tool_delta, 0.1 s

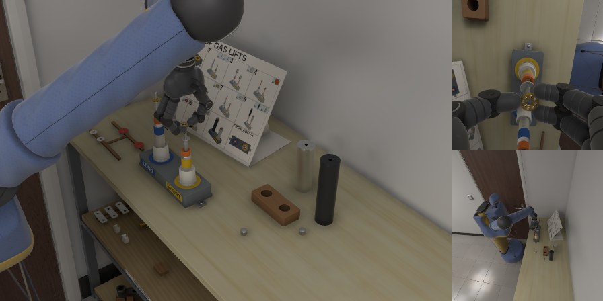R -110 899 1403, -1 100 0, -81 -1 -59, 14, tips 0 -20 158, 15 16 160, -15 18 160. Base. Camera 1114, 0 57 82, 100 0 0

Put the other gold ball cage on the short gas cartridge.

R502499507501500500498t500501500i500499500m500499500 B500500500
